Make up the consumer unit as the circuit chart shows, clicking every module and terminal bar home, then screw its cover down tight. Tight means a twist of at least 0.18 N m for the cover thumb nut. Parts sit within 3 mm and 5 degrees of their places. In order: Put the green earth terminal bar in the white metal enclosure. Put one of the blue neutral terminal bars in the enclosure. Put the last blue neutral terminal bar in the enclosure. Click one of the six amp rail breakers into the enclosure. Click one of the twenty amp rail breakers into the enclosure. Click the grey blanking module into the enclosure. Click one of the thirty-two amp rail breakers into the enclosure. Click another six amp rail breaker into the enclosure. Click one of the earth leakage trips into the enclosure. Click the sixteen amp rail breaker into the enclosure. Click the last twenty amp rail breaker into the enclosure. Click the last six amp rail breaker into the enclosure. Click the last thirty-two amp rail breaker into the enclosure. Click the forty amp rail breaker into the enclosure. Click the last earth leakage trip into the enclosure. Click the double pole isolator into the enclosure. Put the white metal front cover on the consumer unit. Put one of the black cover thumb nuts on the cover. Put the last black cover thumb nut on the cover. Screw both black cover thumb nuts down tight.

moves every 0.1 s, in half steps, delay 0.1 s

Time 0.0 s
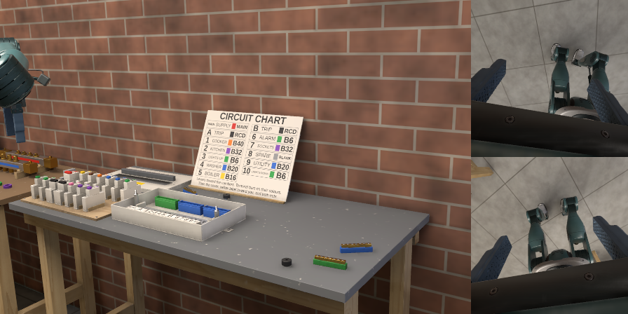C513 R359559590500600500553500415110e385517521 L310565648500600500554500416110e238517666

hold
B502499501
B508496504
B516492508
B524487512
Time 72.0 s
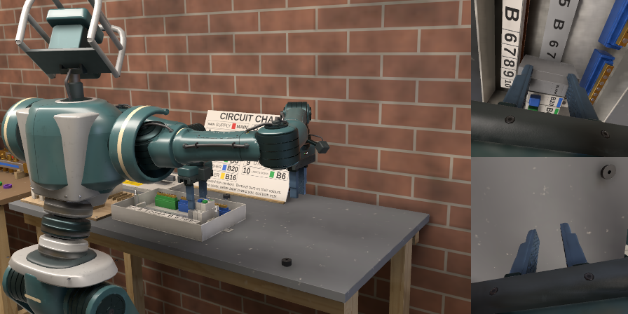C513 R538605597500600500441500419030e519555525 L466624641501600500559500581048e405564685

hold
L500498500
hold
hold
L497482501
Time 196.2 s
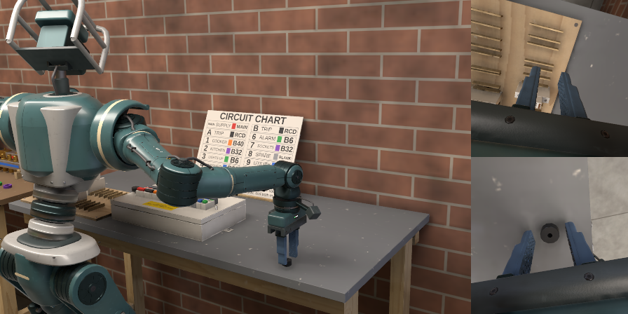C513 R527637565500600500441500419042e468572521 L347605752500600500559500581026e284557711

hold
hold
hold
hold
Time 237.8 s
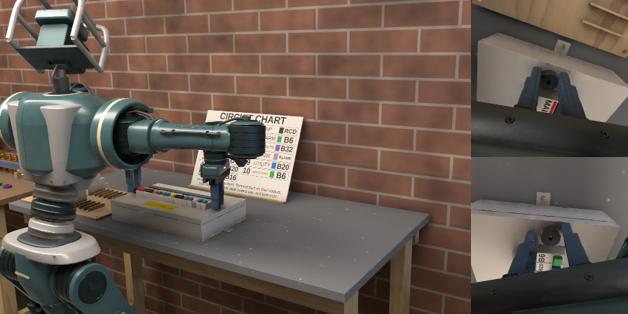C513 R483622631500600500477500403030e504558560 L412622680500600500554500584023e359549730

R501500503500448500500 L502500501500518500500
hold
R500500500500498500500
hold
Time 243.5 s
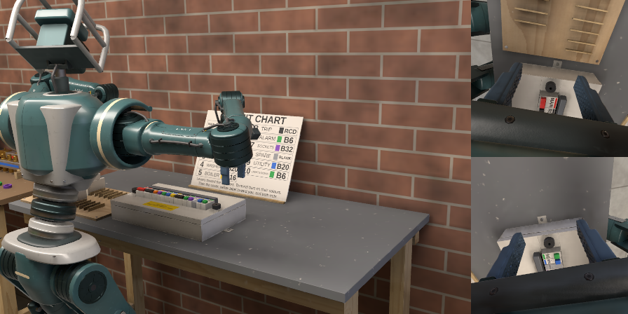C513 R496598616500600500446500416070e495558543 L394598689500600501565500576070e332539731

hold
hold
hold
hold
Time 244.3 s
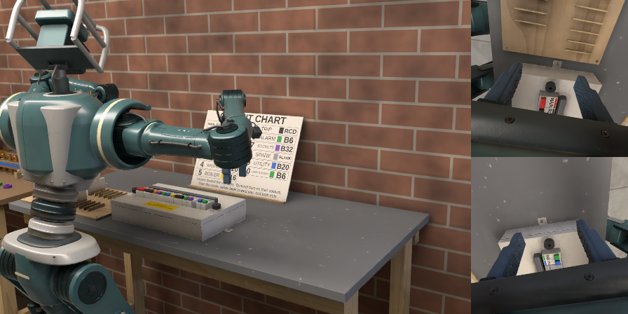C513 R496598616500600500446500416070e494558543 L394598689500600500565500576070e332538730

hold
hold
hold
hold
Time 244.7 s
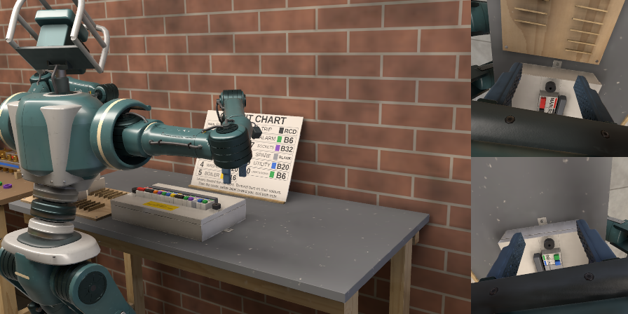C513 R496598616500600500446500416070e494558543 L394598689500600500565500576070e332538730

done
